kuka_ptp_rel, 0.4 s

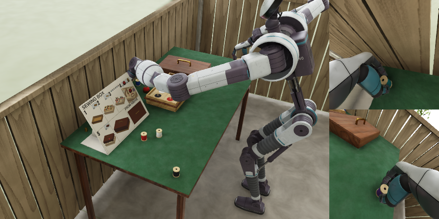R joints 88 111 -101 122 51 -20 37, 405 -599 40, -1 0 -100, 100 -1 -1, 23, tips 21 34 153, 31 80 155, 6 76 154. L joints 95 33 -78 68 36 -78 85, 944 296 43, 0 0 -100, -70 -71 0, 24, tips 21 -34 153, 30 -80 155, 6 -77 154. Torso joints 450. Base. Camera -83 1699 1158, 37 -73 -58, -89 -45 1

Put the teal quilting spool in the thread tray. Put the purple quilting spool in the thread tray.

R: PTP_REL {A1 -2.84, A2 2.77, A3 7.64, A4 2.73, A5 10.35, A6 -3.20, A7 -6.90}
R: GRIP(8.4)
L: PTP_REL {A1 2.44, A2 1.43, A3 0.46, A4 4.33, A5 1.50, A6 -3.68, A7 -0.62}
L: GRIP(9.1)
SET_torso({t1 1.1})
